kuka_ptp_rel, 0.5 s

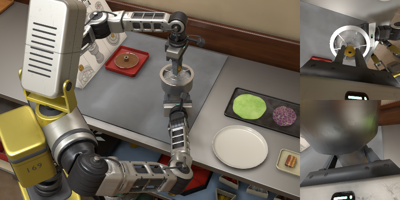R joints 58 10 -87 67 -137 -5 18, 552 159 83, 47 87 -17, 88 -47 0, 74. L joints 100 26 -92 67 -83 95 -10, 551 157 225, 0 0 -100, -78 -62 0, 30. Torso joints 425. Base. Camera -73 -859 1250, 31 63 -71, 88 -47 -3

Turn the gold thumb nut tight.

R: PTP_REL {A1 0.04, A2 -0.02, A3 -0.06, A4 -0.06, A5 0.02, A6 -0.05, A7 0.04}
R: GRIP(64.5)
L: PTP_REL {A1 -1.26, A2 -0.10, A3 2.21, A4 -0.12, A5 -1.81, A6 1.15, A7 -58.94}
L: GRIP(0.4)
